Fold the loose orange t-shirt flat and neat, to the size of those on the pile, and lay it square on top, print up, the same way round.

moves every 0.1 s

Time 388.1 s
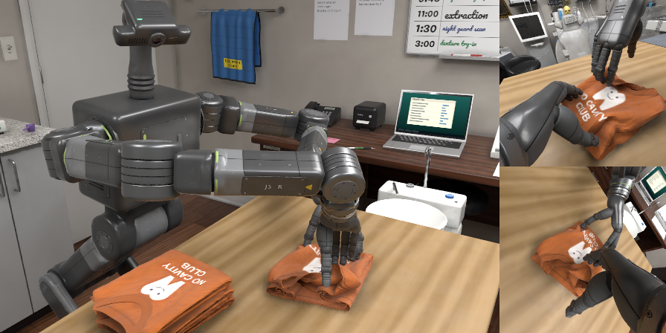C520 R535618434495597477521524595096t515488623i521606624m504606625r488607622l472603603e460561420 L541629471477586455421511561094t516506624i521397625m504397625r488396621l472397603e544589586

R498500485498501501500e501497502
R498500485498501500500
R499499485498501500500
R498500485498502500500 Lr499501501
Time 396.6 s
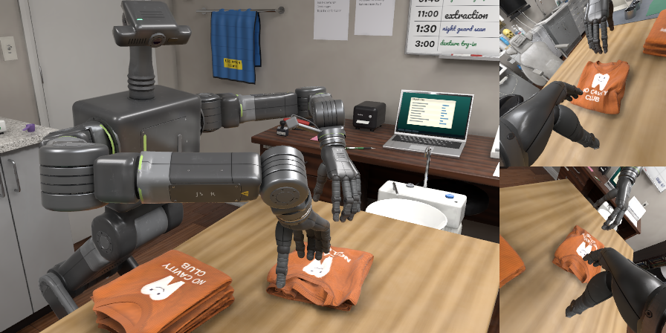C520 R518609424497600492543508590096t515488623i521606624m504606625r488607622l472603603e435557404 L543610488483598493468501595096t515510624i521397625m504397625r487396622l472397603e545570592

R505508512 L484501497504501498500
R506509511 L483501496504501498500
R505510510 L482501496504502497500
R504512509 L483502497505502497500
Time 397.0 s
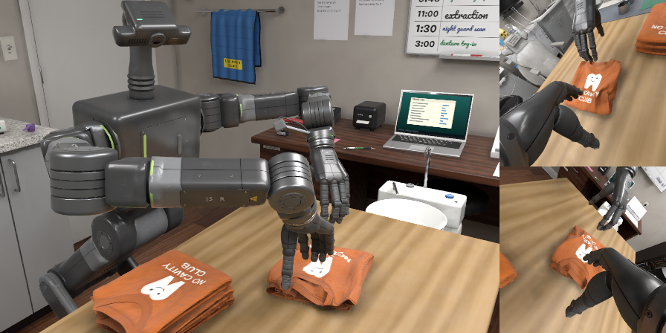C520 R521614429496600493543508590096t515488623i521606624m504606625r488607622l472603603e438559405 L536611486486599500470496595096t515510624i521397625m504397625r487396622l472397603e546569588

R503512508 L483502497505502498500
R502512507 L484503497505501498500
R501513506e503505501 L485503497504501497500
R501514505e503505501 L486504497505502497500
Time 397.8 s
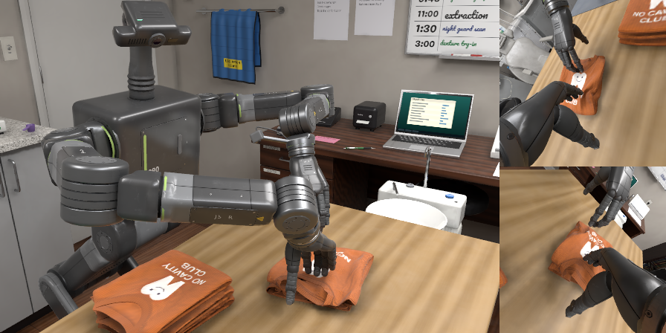C520 R523625433497600493543508590096t515488623i521606624m504606625r488607622l472603603e441563406 L526615484493599513474485596096t515510624i521397625m504397625r487396622l472397603e547567576

R499509502 L493507499503502498500
R499504501 L496503500
L498500500
R500499500
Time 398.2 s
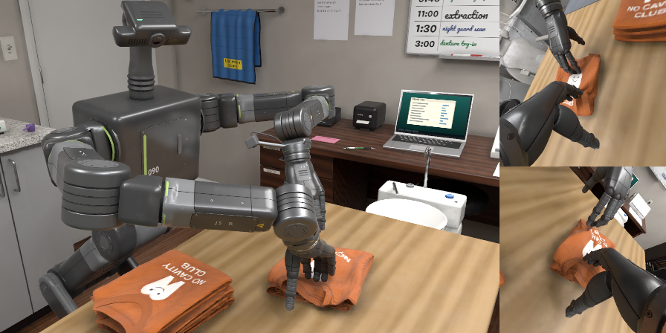C520 R523627433497600493543507590096t515488623i521606624m504606625r488607622l472603603e441565406 L524617484495599516476483596096t515510624i521397625m504397625r487396622l472397603e547567574

hold
hold
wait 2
R499500501
R499502500
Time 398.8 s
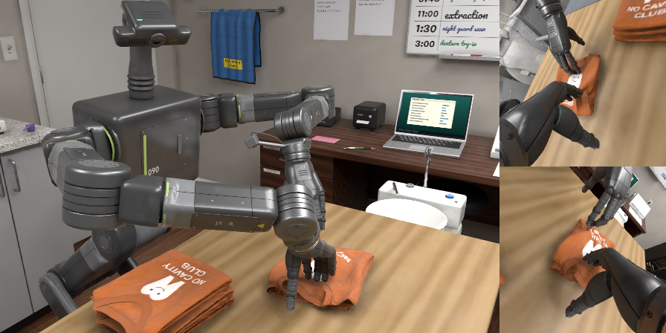C520 R523628433497600493543507590096t515488623i521606624m504606625r488607622l472603603e441565406 L524617484495599516476483596096t515510624i521397625m504397625r487396622l472397603e547567574

R499503500
R499504500
R499504500m501500500
R499503500500501500500
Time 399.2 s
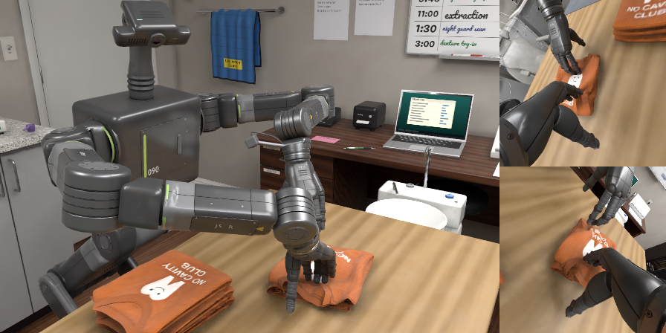C520 R523629433497600494543507590096t515488623i521606624m504607625r488607622l472603603e441566406 L524617484495599516476483596096t515510624i521397625m504397625r487396622l472397603e547567574

hold
R498503500
Rm500500501
hold
hold
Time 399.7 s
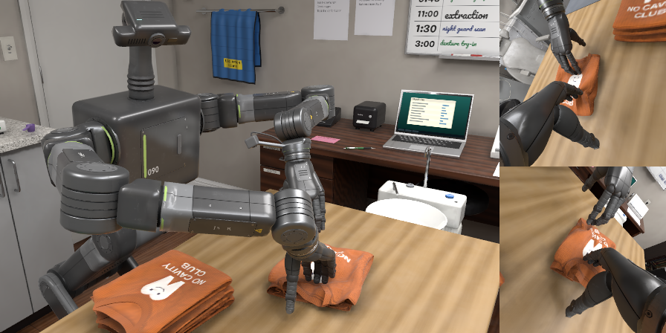C520 R523629433498600495544506589096t515488623i521606624m504607625r488607622l472603603e441566405 L524617484495599516476483596096t515510624i521397625m504397625r487396622l472397603e547567574

R499503500m500499501 L499501501
L499503502
Ri499499500 L498505503501500500500
L498505503
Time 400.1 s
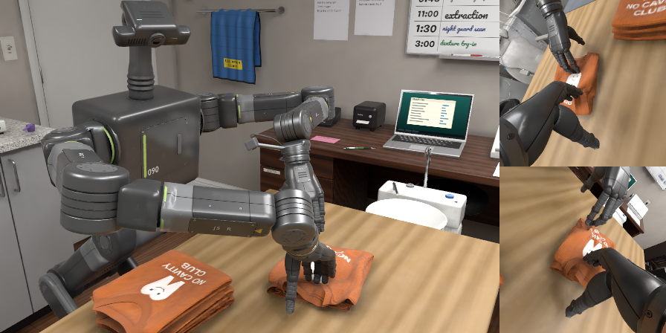C520 R523629433498600495544506590096t515488623i521606624m504606625r488607622l472603603e441566405 L523619484495598517476482595096t515510624i521397625m504397625r487396622l472397603e547568574

L498506503
L498506503
Ri500499500 L498507504
Ri500497500 L498507504
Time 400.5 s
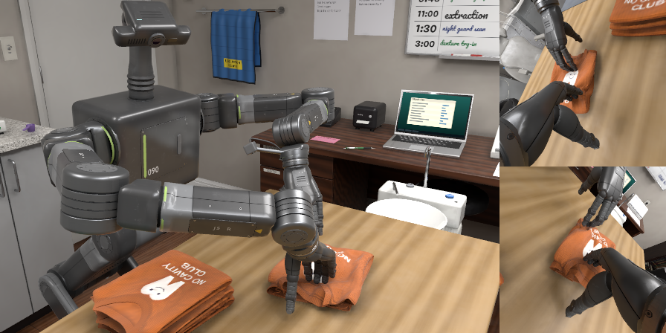C520 R523629433498600495544506590096t515488623i521605624m504606625r488607622l472603603e441566405 L523622486495598517476482595096t515510624i521397625m504397625r487396622l472397603e547569575

Ri500496501 L498507504
Ri500495501 L498507505
Ri500495502 L498507505500500499500e500500504
Ri500493502m499500500 L498506506
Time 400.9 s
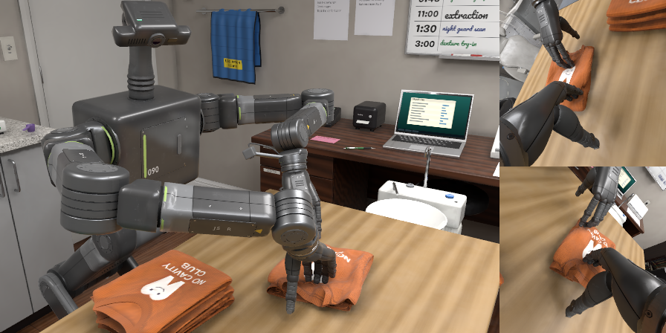C520 R523629433498600495544505590096t515488623i520601625m504606626r488607622l472603603e441566405 L522625487496598517476483595096t515510624i521396625m504397625r487396622l472397603e547570576

Ri500493502 L498504507
Ri500493502 L498503508
Ri500493502 L497501509
L497500509
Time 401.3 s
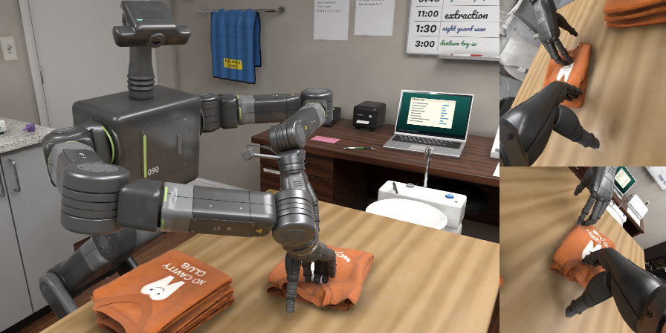C520 R523629433498600495544506590096t515488623i520599626m504606625r488607622l472603603e441566405 L522626491496598517476483595096t515510624i521396625m504396625r487396622l472397603e547571579

L497500508
Ri501494501 L497500507
L497500506
Ri501495501 L498499505
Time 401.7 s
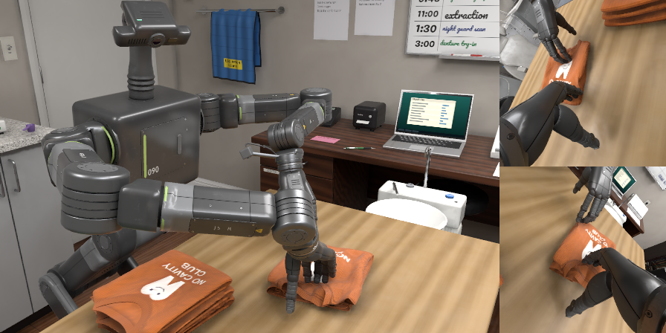C520 R523629433498600495544506590096t515488623i521598626m504605625r488607622l472603603e441566405 L521626493496598517476483595096t515510624i521396625m504396625r487396622l472397603e547571581

Rm500502500 Lm500501501
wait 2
Rm499502500
hold
R498500500 L499497501
R498496500 L499493501m499502500
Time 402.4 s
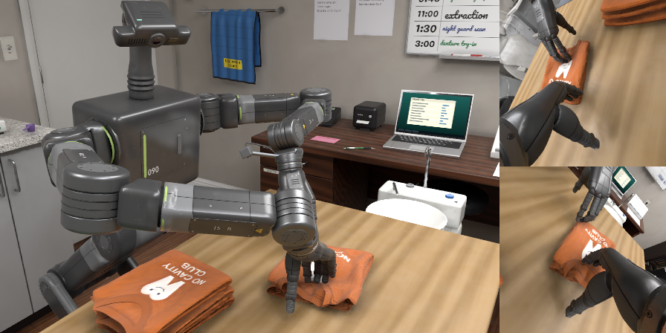C520 R523629433498600495544506589096t515488623i521598626m504606625r488607622l472603603e441566405 L521626494496598517476483595096t515510624i521396625m504396626r487396622l472397603e547571582

R498491500 L499489500
R499487500 L499487500m500502500
R499485500i500501500 L499487500
R499486501i500509498m501499500 L499489501m501500500
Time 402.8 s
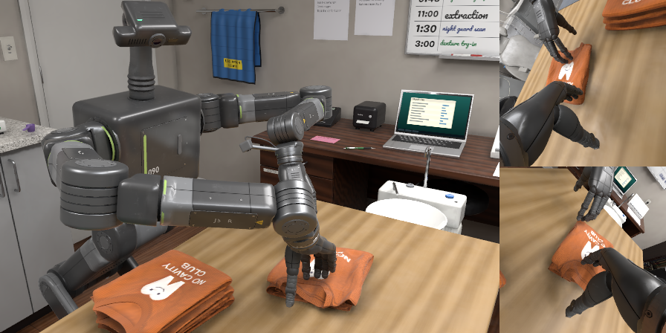C520 R523625433497600494544507589096t515488623i521594627m503607625r488607622l472603603e441564405 L521622494496598517476482595096t515510624i521396625m504398626r487396622l472397603e547569582

R499490501i500511497 L499492500m500499500
hold
Ri500504499
R500499500i500502500
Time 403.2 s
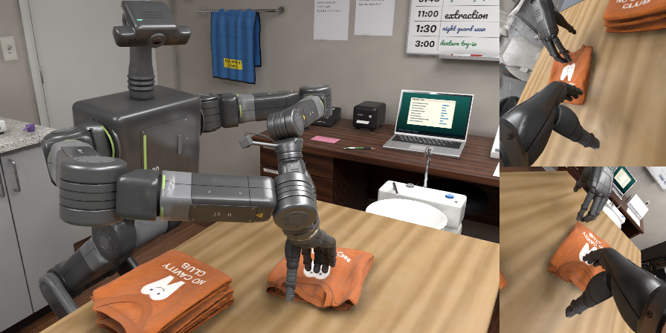C520 R523622433497600494544507589096t515488623i521604624m504607625r488607622l472603603e440563405 L521620493496598517476482595096t515510624i521396625m504397626r487396622l472397603e547568582

L499499501
hold
hold
R497497502t500501500i500499500m500499500r500499500l500499501 L504497498499502500500t500497501i500502501r501501500l500501500
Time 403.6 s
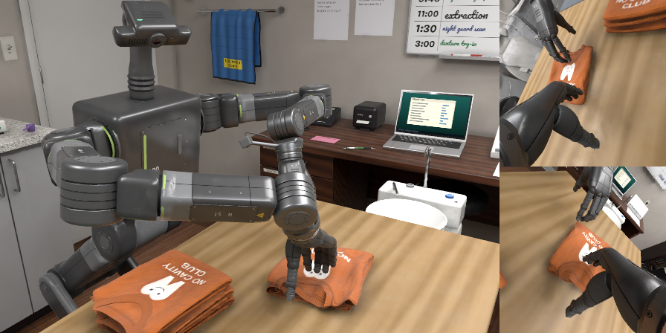C520 R523622433497600494544507589096t515488623i521604625m504607625r488607622l472603603e441563406 L521620494496598517476482595096t515510624i521396625m504397626r487396622l472397603e547568582

R495495504t500506502i500494501m500493500r500493500l500494503 L509495496499504500500t500491501i500508501m500506500r501507500l500505503
R494493505501499499500t500512501i500489500m500488500r500488500l500491505 L512493494498505500500t500486501i500512501m500511500r500512500l500507504
R494492505t500515501m500488500r500488500 L513492492498506501500i500508500m500511500r500512500l500505503
R494492505t500512500m500488500r500488500l500493503 L515492491497506501500t500491500i500503498m500511500r500512500l501507503
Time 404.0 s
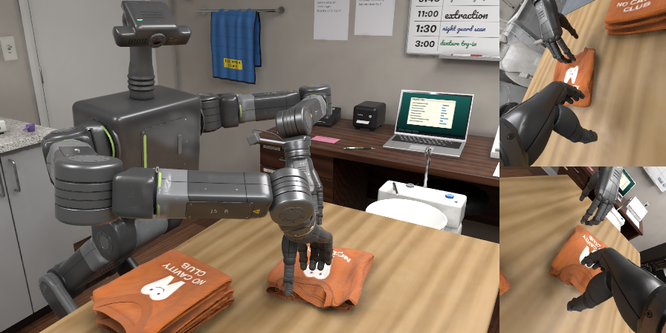C520 R521620435497600494543506590080t515499625i521592626m504596625r488596622l472595607e439562405 L525618491497599515482484597075t515497625i521409627m504406626r487407622l472404607e547568583

R493492507500500499500t500510500i500494499m500488500r500488500l500491502e496492499 L516492489497507500500t500490500i500505499m500512500r500512500l501509503
R493492507t500512500i500489500m500488500r500488500l500489501 L517492488497507500500t500490499i500508499m500512499r500511500l500511502
R493491508501500499500i500488500m500490500r500490500l500496500 L518492486497508500500t500492500i500510500m500505500r500505500l500506501
R494493507501500499500t501509500i500496500m500499500r500496500l500498499 L519494485497509501500t500498500i500509500m500504500r500503500l500504500
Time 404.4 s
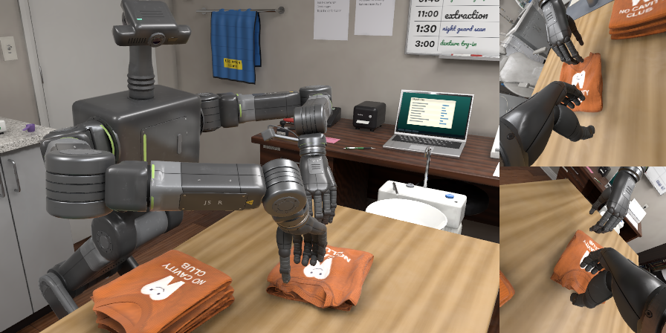C520 R519618437498600495543505590054t515513625i521582625m504582625r488582622l473582610e436560404 L532615486497599512492488599054t515486624i521416625m504419625r488420622l473415609e547568581

R495494508501500499500t500499500i500499500m500498500l500503499 L520494482497510501500t500498500i500505500l500504500e502501487
R495496508501500499500t500500499i500498500r500499500l500497500 L521494476497511500500t500498500i500501500e502500480
R495497508501500499500t501513498i500491499m500494499 L521494470497512500500t501487498i500505499m500504499
R496498508501500499500t500501500i500498500m500498500l500498500 L520494465497512501500t500498500i500502500m500501500
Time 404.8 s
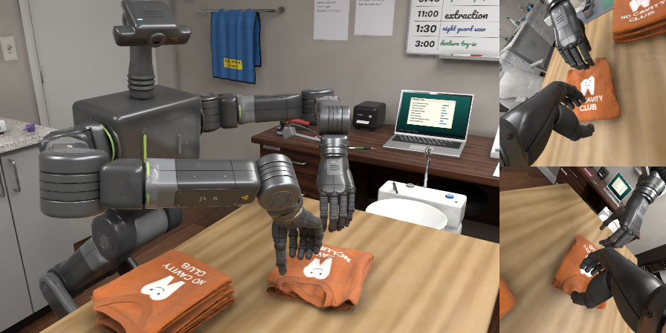C520 R517616440500600496544504590047t515516624i521578625m504579625r488580622l473582609e434559403 L541613476498600508508492599046t515482624i521421625m504422625r488421622l473419609e547569574

R496500509501500499500t500508500i500496500m500497500l500499500 L518496463497513501500t500502500i500501500
R497500510501500499500t499494501i500503501m500501501 L513496463497513500500i500498500
R498499510501500499500i500502500m500501500 L508497466497513500500
R498499511501500499500 L502498469497511501500
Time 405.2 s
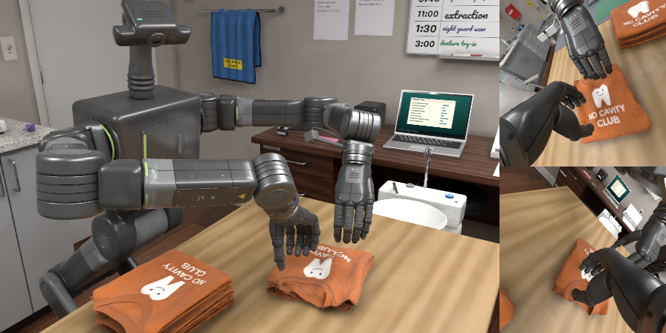C520 R516616444501600497544502590045t515518625i521577626m504578626r488579622l473581609e434559403 L547612461497600505526496597047t515484624i521422625m504422625r488421622l472419609e547572558

R499500510501500498500 L498501471498509501500t500501500
R500500509 L495503471498507501500
R500500507 L494503472498506501500
R501500507 L494504475499506501500e490501470
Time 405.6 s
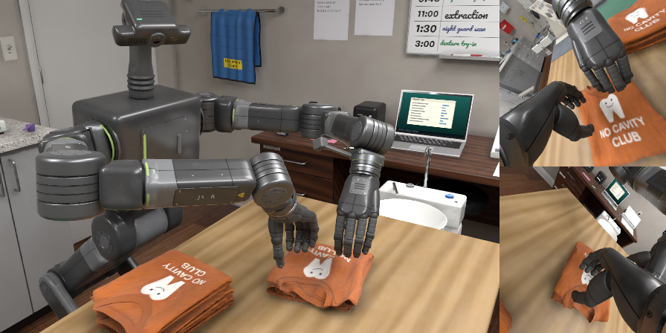C520 R516616447503600498544500590048t515516625i521578625m504579625r488579622l473581609e434559403 L546613449495600503536499593048t515485624i521422625m504422625r488421622l472419609e543574544

R501501506 L494506479499506500500
R501502505 L495506484499506500500
R501502504 L495506488499504500500
R502503504 L495506492499502500500
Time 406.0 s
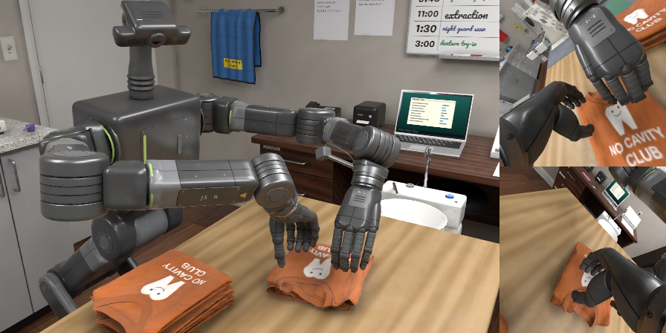C520 R517617449503600498544500590048t515516625i521578625m504579625r488579622l473581609e435560403 L544615442495600503543500590048t515485624i521422625m504422625r488421622l472419609e540575535

R502503504 L496507494
R502504503 L497507495
R502504503 L498508497
R501503502 L498507498
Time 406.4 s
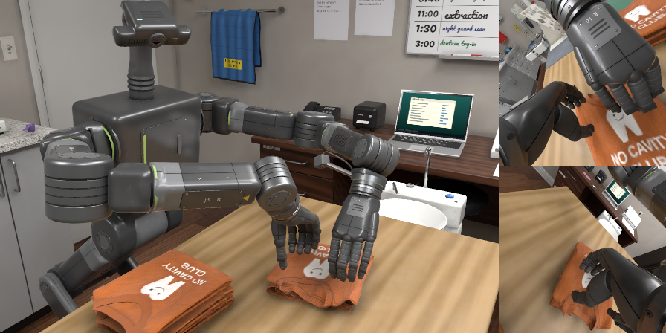C520 R518619450503600498544500590048t515516625i521578625m504579625r488579622l473581609e436561404 L543619439495600502544500590048t515485624i521422625m504422625r488421622l473419609e539577533

R501502502e502500501 L498506499
Re502499501 L499503500
hold
hold
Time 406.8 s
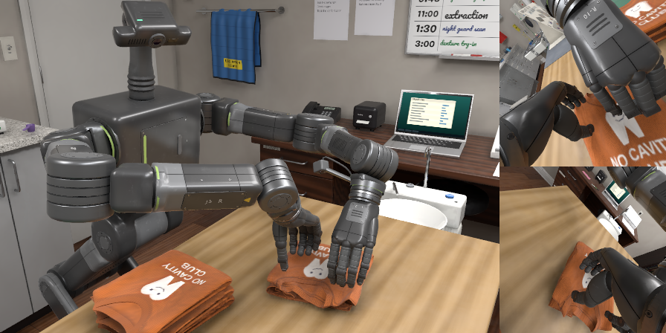C520 R518620450503600498544500590048t515516625i521578625m504579625r488579622l473581609e437561404 L543621438495600502544500590048t515485624i521422625m504422625r488421622l473419609e539578532

hold
L499499502
R500500501
R500502502 L499502502
R500505502 L500505502
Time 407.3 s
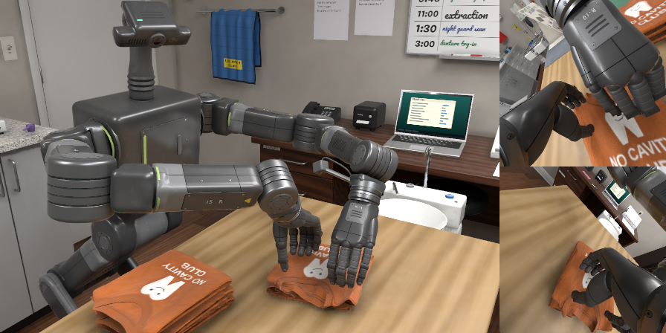C520 R519621450503600498544500590048t515516625i521578625m504579625r488579622l473581609e437561404 L542622439495600502544500590048t515485624i521422625m504422625r488421622l472419609e539578533

R500507502 L500507502
R500509502 L500508502
R500510502 L500509503
R500509502 L500509503
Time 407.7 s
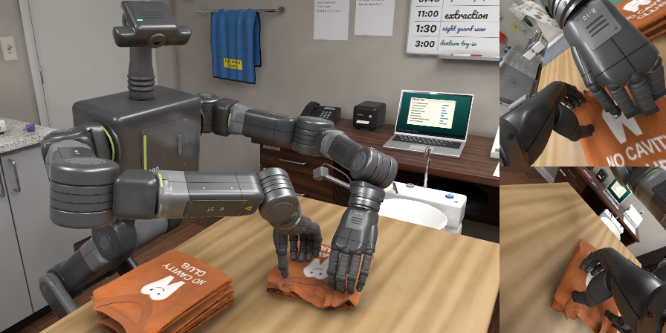C520 R519625451503600498544500590048t515516625i521578625m504579625r488579622l473581609e438563404 L543626439495600502544500590048t515485624i521422625m504422625r488421622l472419609e539580533

R501508502 L500508502
R500507502 L500506502
hold
hold
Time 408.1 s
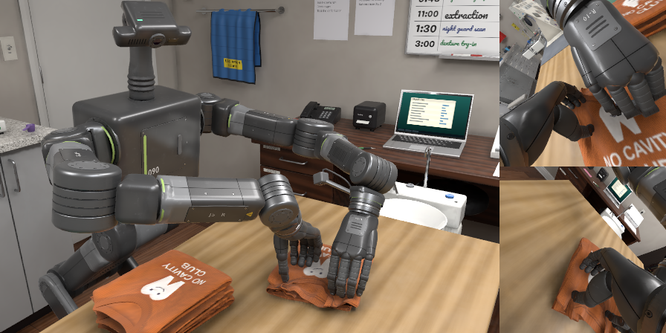C520 R519627451503600498544500590048t515516625i521578625m504579625r488579622l473581609e438565404 L543628439495600502544500590048t515485624i521422625m504422625r488421622l472419609e539582534

R500499501
L499500501
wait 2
Rt501499499
R500500502 L500499502
hold
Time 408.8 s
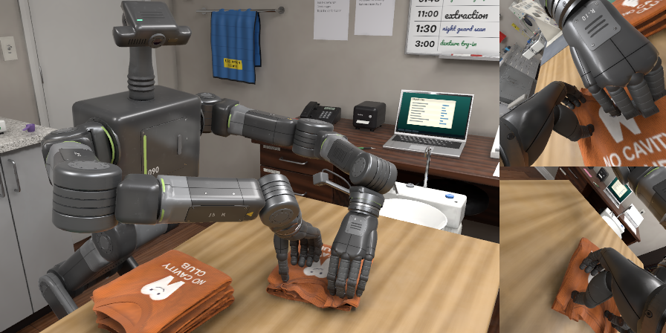C520 R519627451503600498544500590048t515515624i521578625m504579625r488579622l473581609e438565404 L543628439495600502544500590048t515485624i521422625m504422625r488421622l472419609e539582534

Rt500499500
L499499502
hold
Rt500500501
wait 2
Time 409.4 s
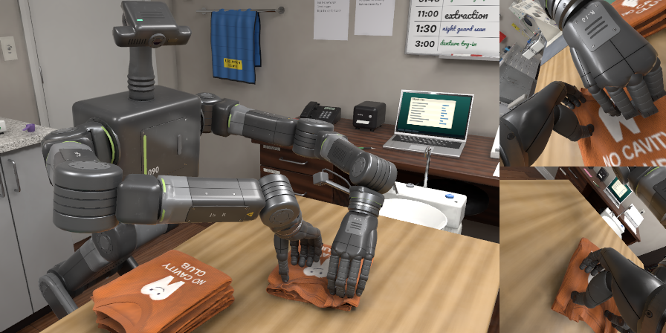C520 R519628451503600498544500590049t515515625i521578625m504579625r488579622l473581609e439565404 L543628440495600502544500590048t515485624i521422625m504422625r488421622l472419609e539582534

Rt500501500
R499500501 L499501501
R499501501 L499502501
R500502501t499500500 L499503501
R500502501 L500502501t501501500
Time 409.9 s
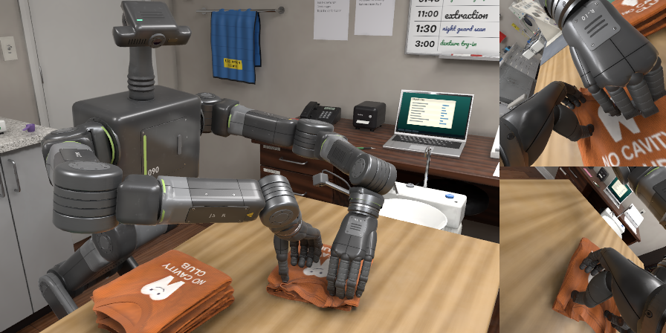C520 R519628451503600498544500590048t515516624i521578625m504579625r488579622l473581609e439565404 L543629440495600502544500590048t515484624i521422625m504422625r488421622l472419609e539583534

L500502501
R499501501 L499502502m500499500
R500501501 L499502502
R500501501
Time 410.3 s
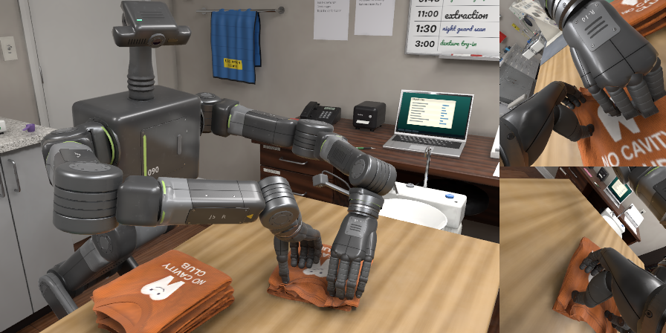C520 R519629451503600498544500590047t515516624i521578625m504578625r488579622l473581609e439565404 L543629440495600502544501590048t515485624i521422625m504422625r488421622l472419609e539583534

R500501501t500499500m499500500
R499502501 L499503501
hold
hold
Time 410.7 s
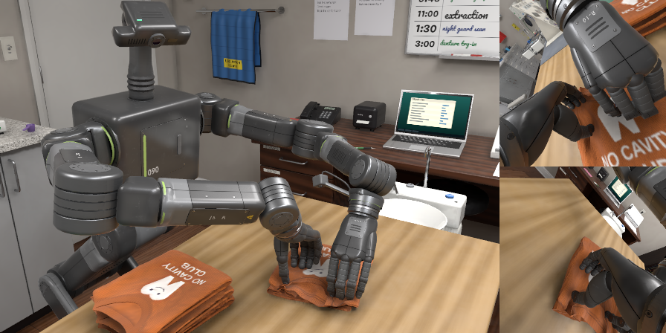C520 R519629451503600498544500590047t515516624i521578625m504578625r488579622l473581609e439566404 L543629440495600502544501590048t515485624i521422625m504422625r488421622l472419609e539583534

Li500500501
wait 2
Rt501499500i499501501
Rm501500501 L500502502501500500500i499500500
R500502501t500505500i500495500m500495500r500495500l500496500 Lt500495500i500506499m500504500r500505500l500504500
R501502502500500500500i500494500 L500503503
R501502504i500494500m500495500r500495500l500496500 L500503504i500506499m500504500r500505500
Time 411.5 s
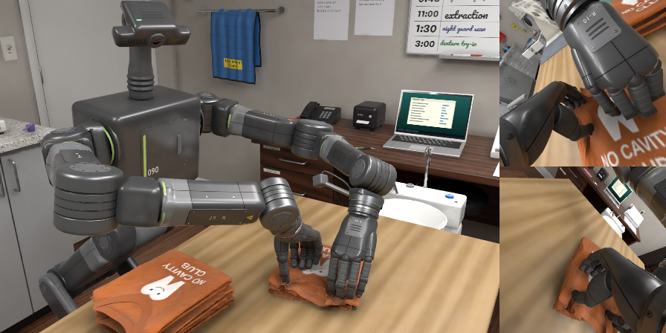C520 R519629452503600499544500590044t515517624i521576626m504576625r488577622l473579609e439566404 L543629440495600502544500590044t515483624i521424626m504423625r488423622l472421609e539583534

R501502504t500504500i500494500m500495500r500495500l500496500 L501502504t500496500i500505500m500504500r500505500l500504500
R501502504t500505500i500493500m500495500r500495500l500496500 L501502504t500496500m500504500r500505500l500504500
R501502504500500500500i500493500m500495500r500495500l500495500 L501503504t500496500i500504500r500505500l500504500
R501503504t500506500i500493500m500495500r500495500l500495500 L501503504t500496500i500505500m500504501r500505500l500504500
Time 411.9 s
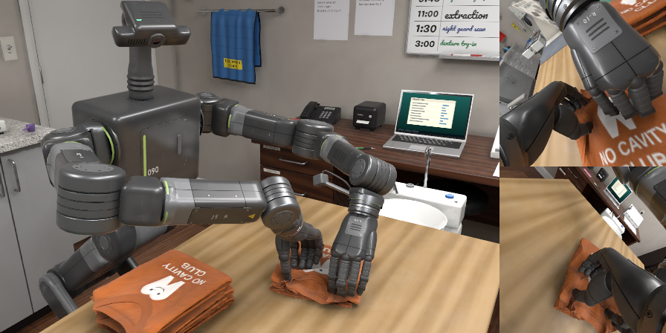C520 R520629453503600499544500590034t514520625i521569626m504570625r488570622l473573609e440566405 L543629441495600502544500590035t514479624i521429625m504428625r488430622l472427609e539583535

R501503504t501506500i500493500m500495500r500495500l500495500 L501503504t501496500i500505500m500504501r500505500l500505500
R501502503t501507499i500492499m500495500r500495500l500495500 L501503504t501496500i500505500m500504501r500505500l500505500
R501502503t501503499i500492499m500495500r500494500l500495500 L501503504t501495500i500506500m500505500r500505500l500505500
R501503504i500492499m500495500r500494500l500495500 L502503504t500495500i500506500m500505500r500505500l500506500
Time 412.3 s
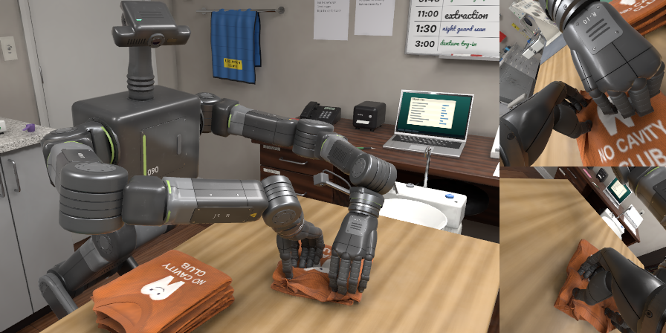C520 R521629454504600499544499590026t515522625i521562626m504564625r488564622l472567609e441566405 L543629441495600502544500590028t515476624i521433626m504433625r488436622l472433610e540583535

R501502504m500495500r500494500l500495500 L502503505t500495500i500507500m500505500r500505500l500506500
R500502504t500502500i500493500m500495500r500494500l500495500 Lt500494500i500507499m500505500r500505500l500506500
R501502504i500494500m500495500r500494500l500495500 L501503504t500494500i500508499m500505500r500506500l500506500
R501503504i500493500m500494500r500494499l500494500 L501503504t500494500i500508499m500505500r500506500l500506500
